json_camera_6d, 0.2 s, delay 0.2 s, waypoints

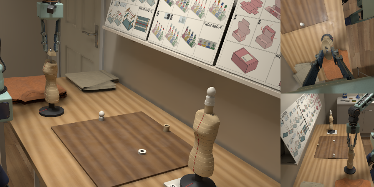R -382 -200 1476, -7 94 34, -86 12 -50, 31. Base. Camera 634, 7 -94 -33
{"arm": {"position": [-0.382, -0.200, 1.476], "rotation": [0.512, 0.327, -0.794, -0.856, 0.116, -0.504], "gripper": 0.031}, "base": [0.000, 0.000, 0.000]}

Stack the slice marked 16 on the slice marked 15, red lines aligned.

{"arm": {"position": [-0.383, -0.178, 1.482], "rotation": [0.509, 0.323, -0.798, -0.858, 0.114, -0.501], "gripper": 0.029}, "base": [0.000, 0.000, 0.000]}
